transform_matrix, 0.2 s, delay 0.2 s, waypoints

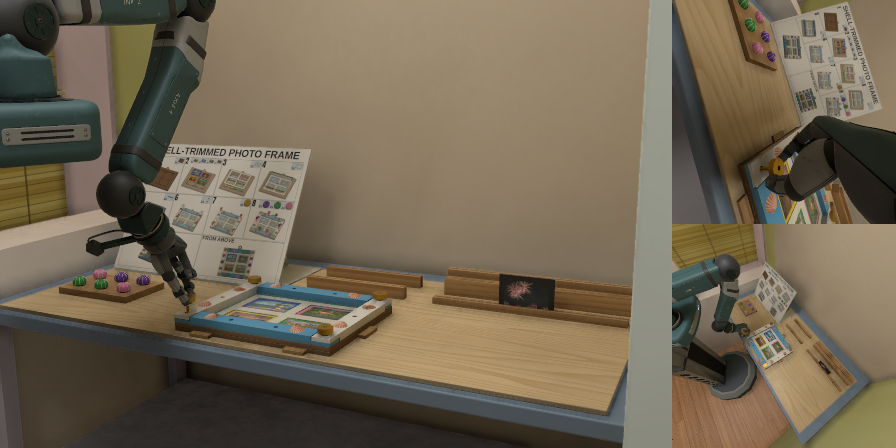R 341 93 872, 27 -26 -93, 69 72 0, 12, tips 16 27 124, 15 64 125, 7 44 64. Base. Camera -268 -1136 1259, 60 78 -19, 79 -61 -1
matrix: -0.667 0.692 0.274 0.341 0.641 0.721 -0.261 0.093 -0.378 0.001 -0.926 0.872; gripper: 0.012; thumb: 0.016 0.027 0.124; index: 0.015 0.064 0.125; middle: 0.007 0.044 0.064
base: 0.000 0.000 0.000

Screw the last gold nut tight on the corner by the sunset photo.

matrix: -0.673 0.686 0.276 0.340 0.635 0.727 -0.261 0.092 -0.380 0.000 -0.925 0.872; gripper: 0.000; thumb: 0.016 0.033 0.123; index: 0.016 0.058 0.124; middle: 0.007 0.044 0.065
base: 0.000 0.000 0.001
